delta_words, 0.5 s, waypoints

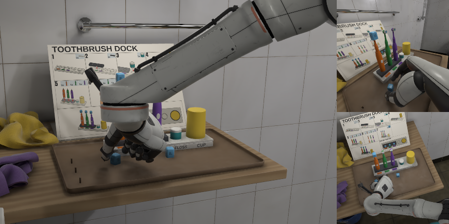R -116 351 926, -47 76 45, 69 -1 73, 23, tips 21 35 177, 21 97 178, 9 62 106, -14 57 94, -30 55 85. Camera 1190, 1 26 97, 100 -3 0

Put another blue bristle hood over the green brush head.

R left 2 down 8 away 2 tipaway 0 close 3t501504500i500498500m500500500r500501499l500500500
